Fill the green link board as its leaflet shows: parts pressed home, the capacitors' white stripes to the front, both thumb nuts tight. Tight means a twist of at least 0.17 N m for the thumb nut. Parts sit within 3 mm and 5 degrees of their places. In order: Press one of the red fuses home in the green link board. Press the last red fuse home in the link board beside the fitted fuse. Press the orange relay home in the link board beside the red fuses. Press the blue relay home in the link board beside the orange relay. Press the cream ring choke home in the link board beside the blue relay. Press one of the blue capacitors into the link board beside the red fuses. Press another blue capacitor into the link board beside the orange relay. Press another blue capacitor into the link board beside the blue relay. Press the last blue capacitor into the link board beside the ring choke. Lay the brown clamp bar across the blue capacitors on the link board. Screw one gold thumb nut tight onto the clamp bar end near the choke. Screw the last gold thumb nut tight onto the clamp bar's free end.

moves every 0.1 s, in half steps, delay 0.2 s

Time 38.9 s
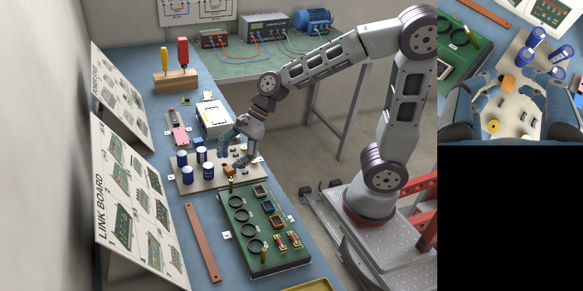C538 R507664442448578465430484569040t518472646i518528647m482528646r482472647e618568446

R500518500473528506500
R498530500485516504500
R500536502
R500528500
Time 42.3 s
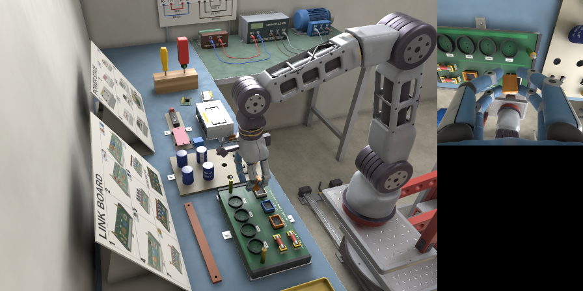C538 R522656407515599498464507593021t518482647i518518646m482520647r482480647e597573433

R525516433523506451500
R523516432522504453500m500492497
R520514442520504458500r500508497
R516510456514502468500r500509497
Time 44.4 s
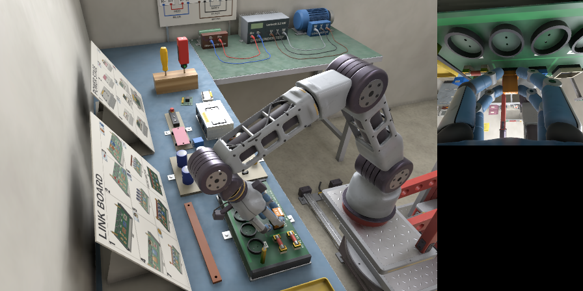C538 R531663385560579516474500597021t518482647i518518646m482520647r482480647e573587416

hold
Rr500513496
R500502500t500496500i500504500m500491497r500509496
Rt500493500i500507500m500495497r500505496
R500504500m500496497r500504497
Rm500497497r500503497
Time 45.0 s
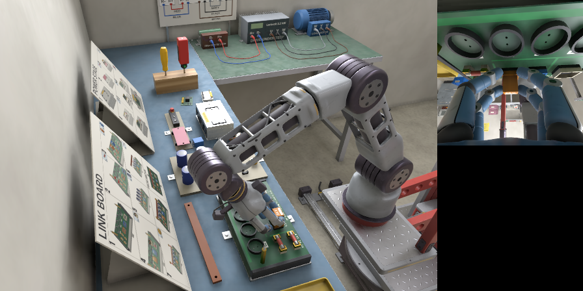C538 R531663385560579516474500597025t518479647i518520646m482520647r482481647e573587416

R500502500m500497498r500502498
Rm500498499r500502499
Rm500499500r500501500
Rr500500501
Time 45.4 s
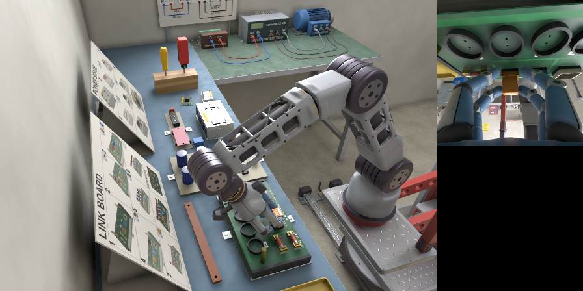C538 R531664385560579516474500597034t518475647i518525647m482521645r482479645e573587416

Rm500500501r500500501
Rm500501501r500499501
Rm500502501r500499500
Rr500498501
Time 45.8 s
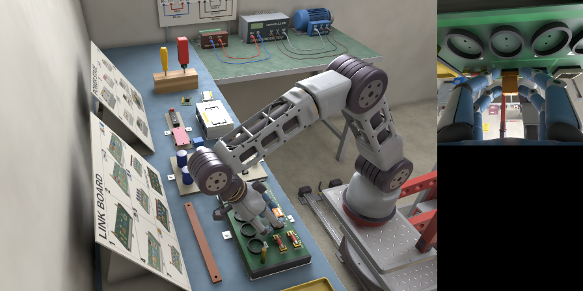C538 R531664385560579516474500597035t518475647i518525647m482521646r482478646e573587416

Rm500503501r500497501
hold
Rm500502500
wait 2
R500490500
R500480500
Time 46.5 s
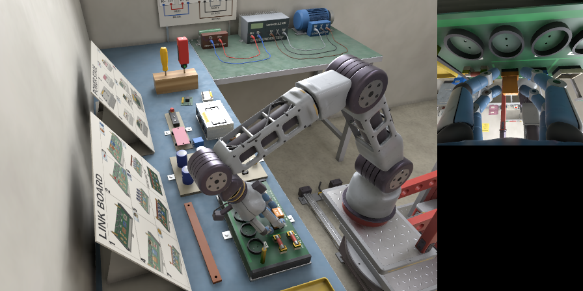C538 R531664385560579516474500597035t518475647i518525647m482525647r482475647e573587416

R500474500
R500476500
R500484500
hold
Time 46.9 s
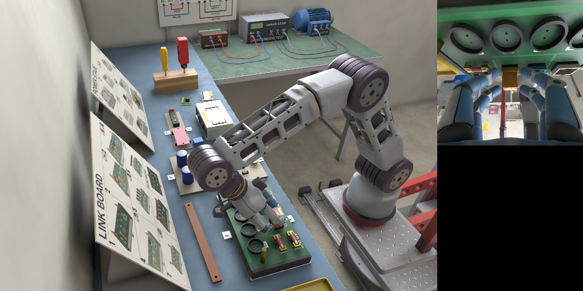C538 R531661385560579516474500597035t518475647i518525647m482525646r482475647e574586416

hold
hold
R500482500500500502500t500504500i500497500m500497500r500504500
R500464500499500506500t500505500i500495500m500495500r500505500
R502464500496498516500t500505500r500506500
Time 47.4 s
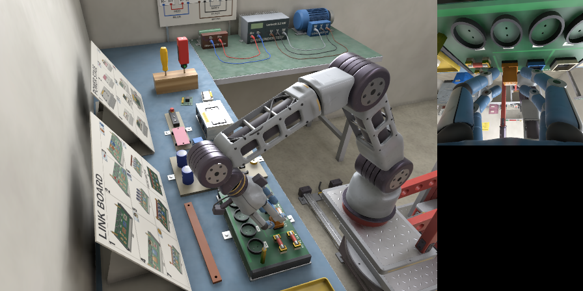C538 R531659385560579516474500597034t518475647i518525647m482525646r482475647e575586417

R504478501493498525500t500505500i500495500m500495500r500506500
R506488501487500537500t500505500i500495500m500495500r500506500
R506494501486500545500t500505500i500495500m500495500r500506500
R508496503485500550500t500505500i500495500m500495500r500506500
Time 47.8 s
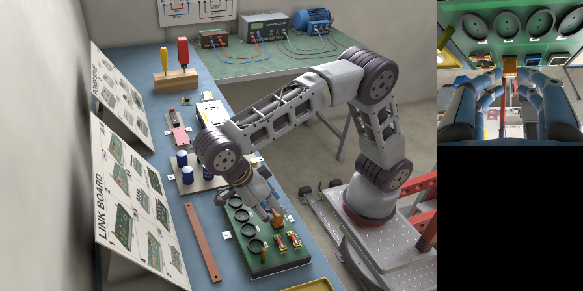C538 R531653385549586513474501596022t518482647i518519647m482519646r482482647e584580421

R508498503485498552500t500505500i500495500m500495500r500506500
R508498503485498552500t500505500i500495500m500495500r500506500
R506500501485498550500t500505500i500495500m500495500r500506500
R508498501485500550500t500505500i500495500m500495500r500506500
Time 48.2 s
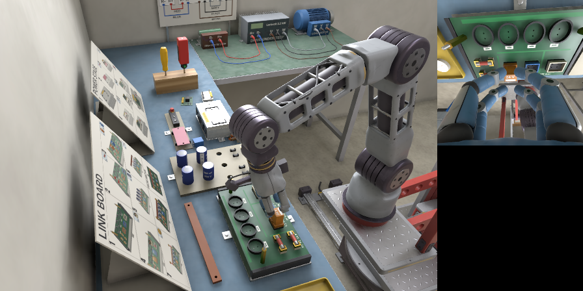C538 R531653386517599503473501596009t518488647i518513647m482513647r482489647e603571430

R508500503485500550500t500505500i500495500m500495500
R508500501485498549500i500495500m500495500
R506502501486498545500t500503498i500495498m500495498r500506497
R504502501489500535500t500514493i500480490m500480490r500521489
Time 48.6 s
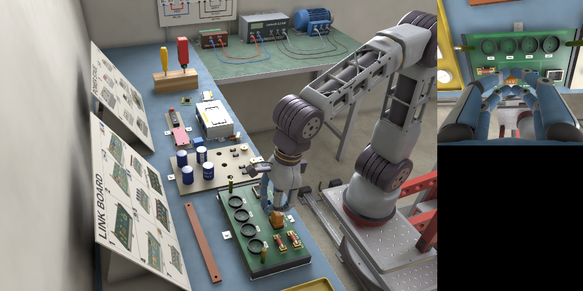C538 R532653386486599495472501596000t518494647i518509647m482509647r482495647e618568437

R502506500493500525500t500509496i500488494m500487494r500513493
R500516500496500514500t500504499i500495498m500495498r500506498
R498526500t500503499i500496498r500505498
R496532499t500503498m500496498r500505497
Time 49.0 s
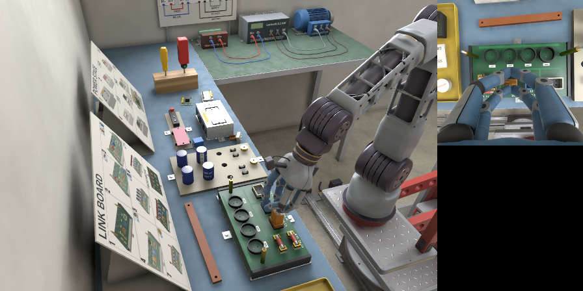C538 R532653386462591488472501596000t518496646i518507646m482507647r482496647e629568445

R498534500t500503498r500504498
R498532500
R498530500
Ri500496498
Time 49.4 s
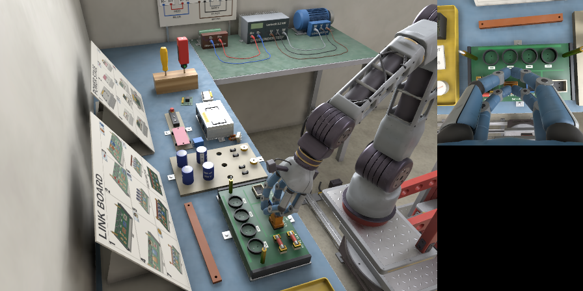C538 R532656385459590487471501596000t518495646i518507646m482508645r482496645e629567444

Rr500503499
Rt500502498m500496499
R496512501t500500499i500498499m500498500r500501500
R496488501t500491501i500507501m500508502r500490502
R490462513500500502500t500481501i500518501m500518502r500479502
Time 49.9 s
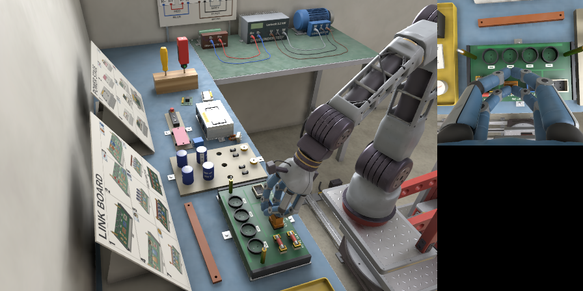C538 R532657385460591487471501596000t518495646i518507646m482508645r482496645e629568444

R482438530t500480500i500520500m500520501r500478501
R466446558499498504500t500487500i500514500m500514500
R448474586497498506500m500506500
R435504608497498506500r500498500
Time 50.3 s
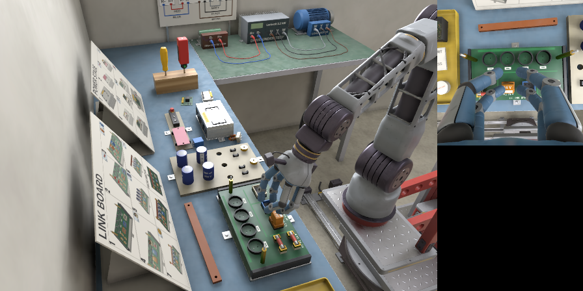C538 R530650388460591487471501596028t518477647i518521647m482522647r482479647e631568445

R430516618499498506500
R427520622499498506500
R427520622499496508500
R427520622499496508500t500501500i500499500m500499500r500501500
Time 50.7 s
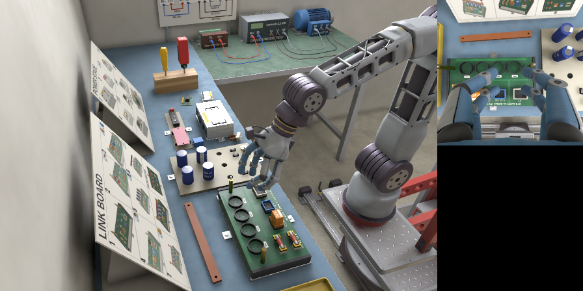C538 R516649411456589485469501595039t518472647i518528647m482528647r482472647e630568444

R429522622499498506500
R427522622499498506500
R429522622499498508500
R429520622499498508500
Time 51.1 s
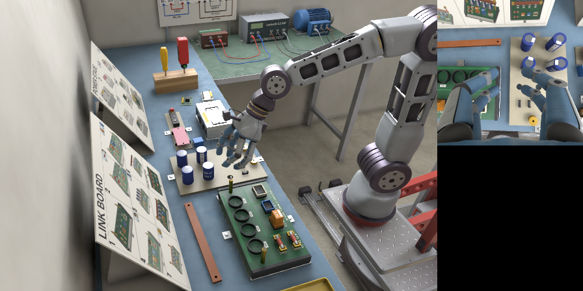C538 R503652432453587482467501594038t518473647i518527647m482528647r482473647e622568443

R429520622499498508500
R428520620499498506500
R432518614499498506500
R443516597499498506500
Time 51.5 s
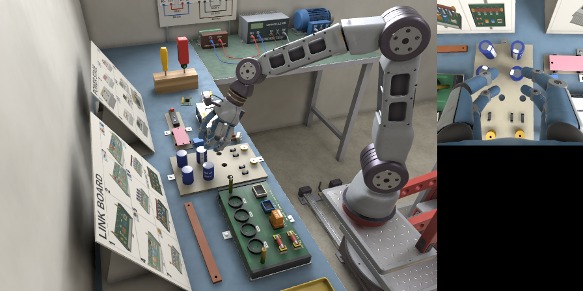C538 R489656457449584480466501594038t518473647i518527647m482527647r482473647e606570449

R456512575
R472508547501500504500
hold
hold
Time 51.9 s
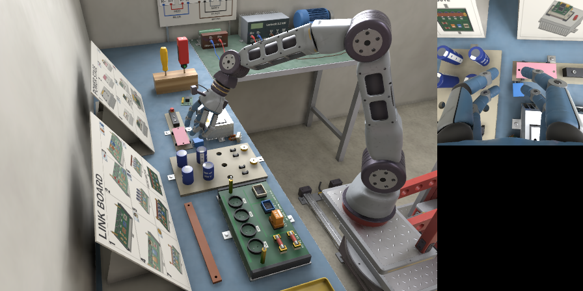C538 R477659477447582479464501593038t518473647i518527647m482527647r482473647e592575458

R500500498500500500500
hold
hold
R500516500
R500532500
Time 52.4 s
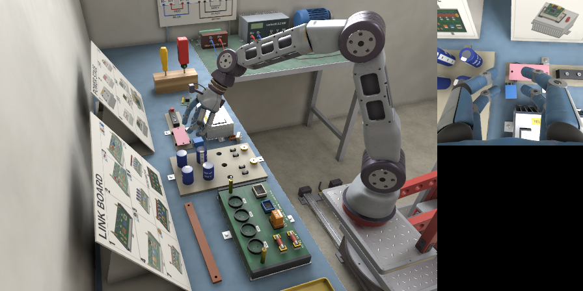C538 R475659480446582479464500593038t518473647i518527647m482527647r482473647e590576459

R500550500500498500500
R500556498
R500554498
R500540498
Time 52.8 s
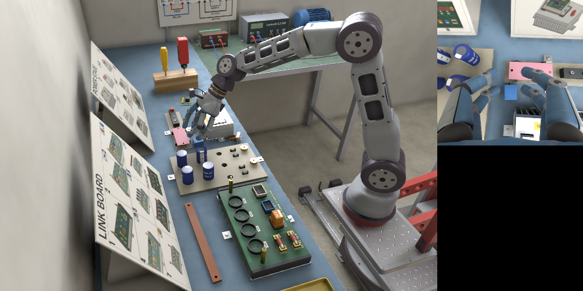C538 R475667480446582479463500593038t518473647i518527647m482527647r482473647e587577460

R500522500
R500508500
hold
hold
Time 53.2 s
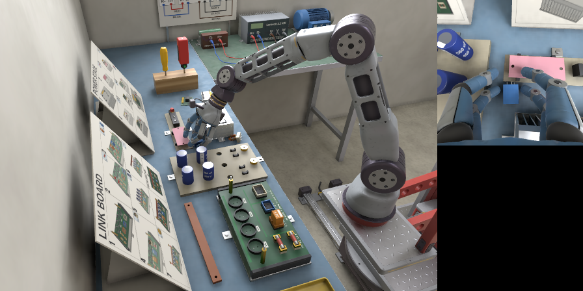C538 R475673480446582479463500593038t518473647i518527647m482527647r482473647e585578461

Rt500504500i500496500m500497500r500503500
Rt500505500i500495500m500493500r500505500
Rt500505500i500495500m500495500r500505500
Rt500505500i500495500m500495500r500505500
Rt500505500i500495500m500495500r500505500
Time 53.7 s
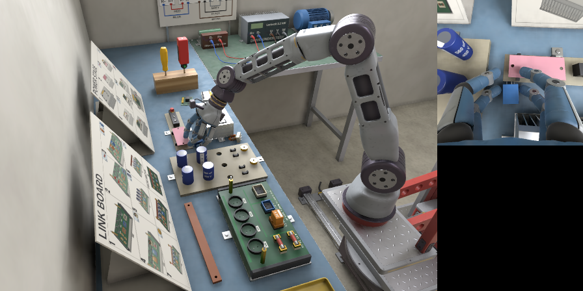C538 R475673480446582479463500593029t518478647i518522647m482523646r482477647e585578461

Rt500503500r500504500
Rt500502499i500496499m500496499r500505499
Rt500505497i500491496m500490496r500510496
R500490500t500500501i500499500m500496500r500504500
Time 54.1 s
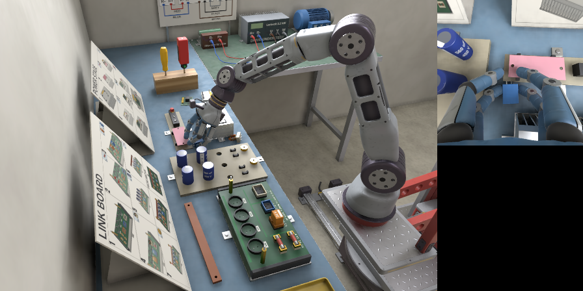C538 R475673480446582479463500593020t518482647i518518647m482521647r482479647e585578461

R500468500t500498501i500502501m500496500
R505444493502494500500i500504502m500495500r500504500
R517430480502484498500t500499500m500494499r500505499
R532440460503468494500m500494499r500506498
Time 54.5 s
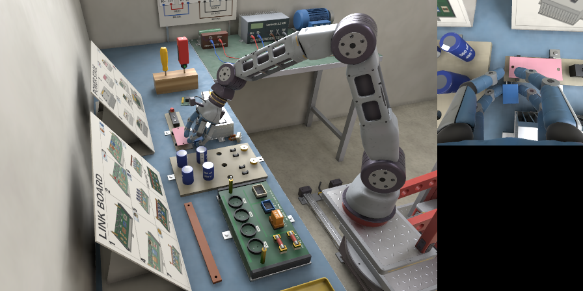C538 R476668479447582479462500593018t518483647i518516646m482520647r482480648e588577460

R546468442505454493500m500493498
R558496427505442495500r500507498
R565508422501436496500m500492498r500507498
R565512420496434497500r500508498
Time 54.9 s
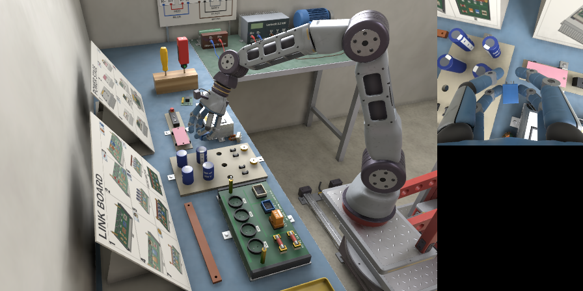C538 R485660468458585468437498578019t518482647i518517647m482520648r482480648e593574457

R563514422494436501500m500491497r500508497
R556518431494444503500r500509497
R544530445494456503500m500491497
R527540465494470501500m500490497r500510497
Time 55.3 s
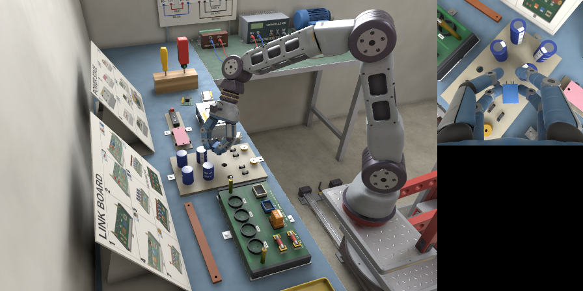C538 R498663452475583451410499544019t518482647i518517647m482520647r482480647e595573455

R512540483
R505530495498496500500m500490496r500511496
Rm500489496
R500504502
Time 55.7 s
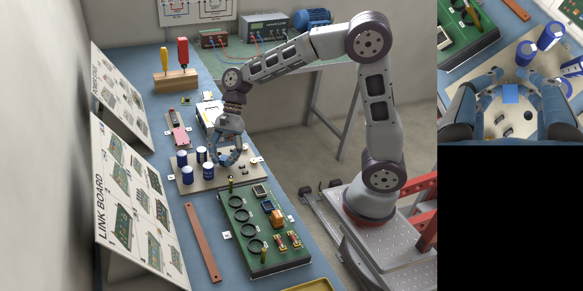C538 R502670447481582446405499532019t518482647i518517647m482520647r482480647e592575455

Rr500512496
Rm500488496
Rr500513496
hold
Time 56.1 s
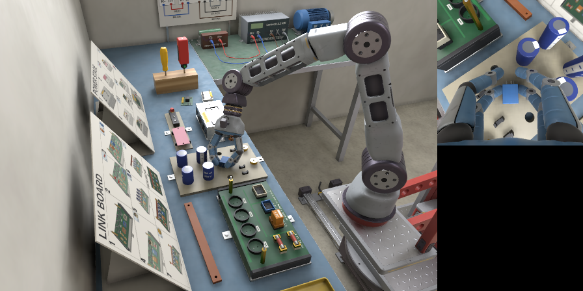C538 R502671447481582446405499532019t518482647i518517647m482520647r482480647e591575455

Rt500496500i500504500m500491496r500509496
Rt500493500i500508500m500495496r500505496
Rt500491500i500510500m500500497r500501497
Rm500501497r500499497
Rm500502498r500498498
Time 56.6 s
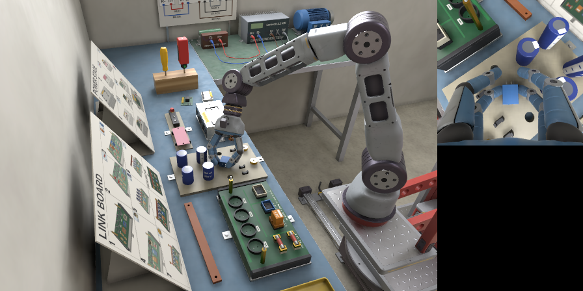C538 R501671447481582446405499532029t518477647i518522647m482520646r482480646e591575455

Ri500502500m500503500r500497500
Rm500504501r500496501
Rm500505502r500495502
Rm500504502r500496502
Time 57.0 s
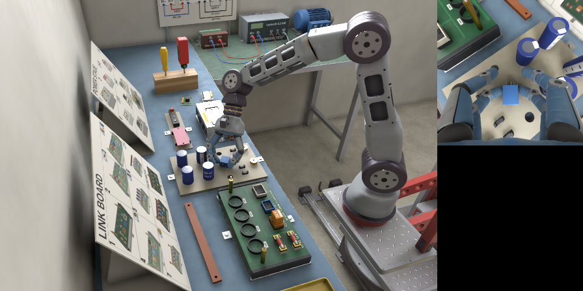C538 R501671447481582446405499532039t518473647i518528647m482523644r482477644e591575455

Rr500497502
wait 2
R501500504494500503500
R503500508485500506500
R506502517473500508500
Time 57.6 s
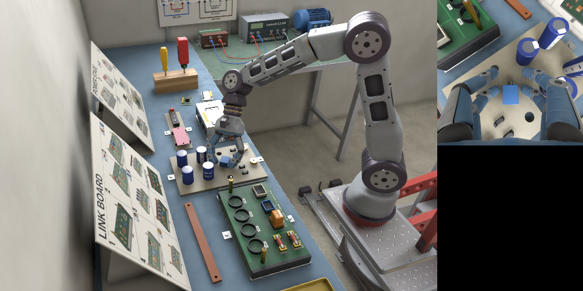C538 R501671447481582446405499532040t518473647i518528647m482528646r482472647e591575455

R507502521464500511500
R507502525460500513500
R507500523460500513500
R506500519466500510500
